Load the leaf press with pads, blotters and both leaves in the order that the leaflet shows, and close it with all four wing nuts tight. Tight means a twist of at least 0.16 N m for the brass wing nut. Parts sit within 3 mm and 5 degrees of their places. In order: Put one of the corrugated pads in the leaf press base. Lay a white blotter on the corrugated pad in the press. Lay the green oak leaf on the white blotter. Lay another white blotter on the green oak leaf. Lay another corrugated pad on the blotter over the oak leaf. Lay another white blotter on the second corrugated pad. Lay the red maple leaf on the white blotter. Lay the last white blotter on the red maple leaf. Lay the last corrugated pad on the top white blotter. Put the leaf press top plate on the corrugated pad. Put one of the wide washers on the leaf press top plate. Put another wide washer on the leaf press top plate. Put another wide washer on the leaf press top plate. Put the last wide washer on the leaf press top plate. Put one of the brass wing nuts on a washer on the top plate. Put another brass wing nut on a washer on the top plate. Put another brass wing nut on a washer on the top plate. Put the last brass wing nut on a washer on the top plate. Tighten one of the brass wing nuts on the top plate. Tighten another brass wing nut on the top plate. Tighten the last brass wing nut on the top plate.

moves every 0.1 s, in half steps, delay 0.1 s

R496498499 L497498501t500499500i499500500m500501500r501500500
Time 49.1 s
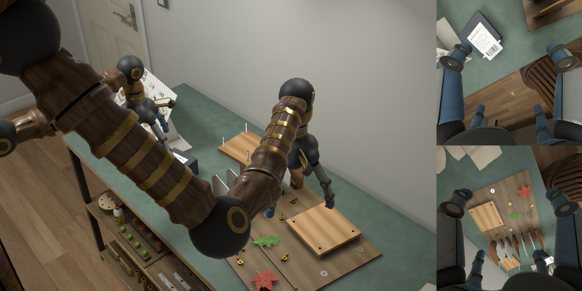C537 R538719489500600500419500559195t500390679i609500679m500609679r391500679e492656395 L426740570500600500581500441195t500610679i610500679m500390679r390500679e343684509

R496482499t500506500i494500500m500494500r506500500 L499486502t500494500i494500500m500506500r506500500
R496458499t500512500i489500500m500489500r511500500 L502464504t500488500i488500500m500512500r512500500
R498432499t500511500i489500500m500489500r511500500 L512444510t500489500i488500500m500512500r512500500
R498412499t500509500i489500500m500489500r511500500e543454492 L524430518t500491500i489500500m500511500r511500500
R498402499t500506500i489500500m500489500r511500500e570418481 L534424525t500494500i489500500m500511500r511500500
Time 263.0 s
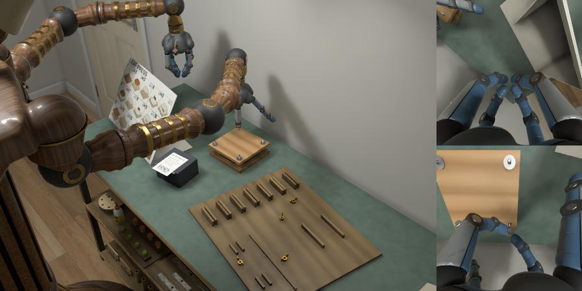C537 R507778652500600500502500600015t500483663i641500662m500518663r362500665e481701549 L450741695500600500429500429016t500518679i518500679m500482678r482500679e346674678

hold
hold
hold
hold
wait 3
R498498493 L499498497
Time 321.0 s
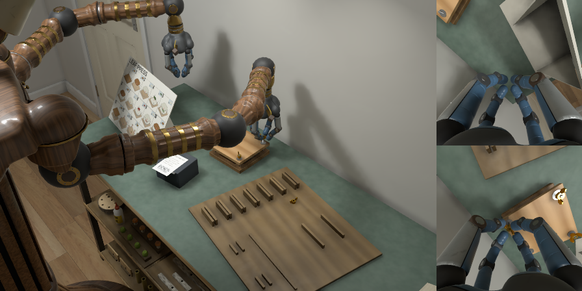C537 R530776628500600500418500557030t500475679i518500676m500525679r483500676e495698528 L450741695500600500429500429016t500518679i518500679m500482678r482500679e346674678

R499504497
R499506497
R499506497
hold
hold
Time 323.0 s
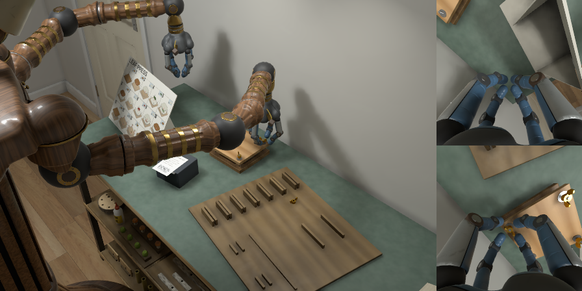C537 R530780628500600500418500557042t500469679i527500678m500531679r473500678e495700528 L450741695500600500429500429016t500518679i518500679m500482678r482500679e346674678

hold
hold
Ri501500500
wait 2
R497474497
R499452491500504500500e502476505
R510448461500528500500e517474470
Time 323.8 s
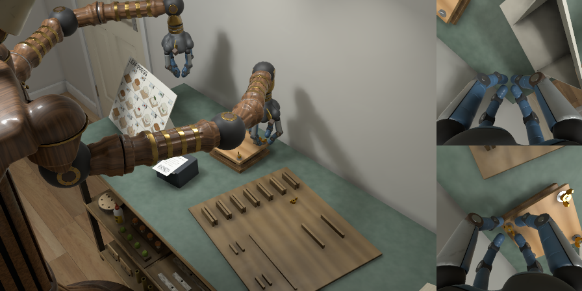C537 R530779628500600500418500557042t500469679i530500679m500531679r471500679e495700528 L450741695500600500429500429016t500518679i518500679m500482678r482500679e346674678

R521458427500552500500e529484440
R527474406501564503500
R528488402501566503500
R528498402499566502500
R526504401499566502500e517514421
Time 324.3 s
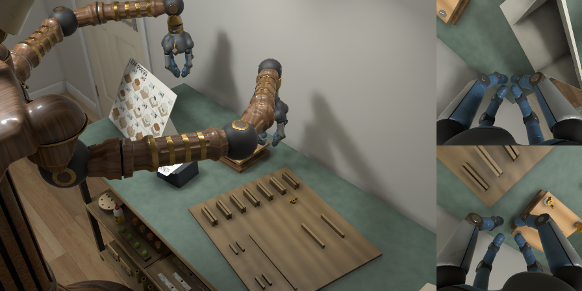C537 R535769610501600501451499587042t500470679i530500679m500531679r471500679e503696509 L450741695500600500429500429016t500518679i518500679m500482678r482500679e346674678

R526508401499566502500e513514422
R528510402499566502500e509514427
R526514403499566502500e504518427
R525518405499564502500e501522432
R526522407499564502500e497522435
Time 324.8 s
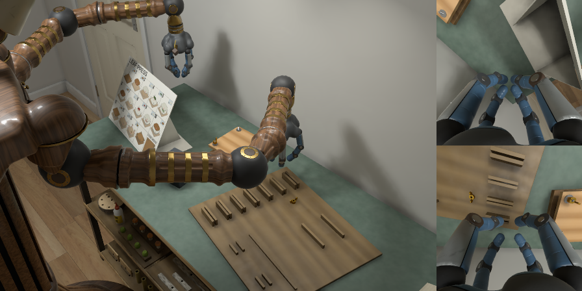C537 R543772584500600501512499599042t500470679i530500679m500531679r471500679e507700484 L450741695500600500429500429016t500518679i518500679m500482678r482500679e346674678

R526526407499566502500
R524530409499566502500
R522534414498562499500
R517534434498550499500e490524463
R509528457500536500500e494516481
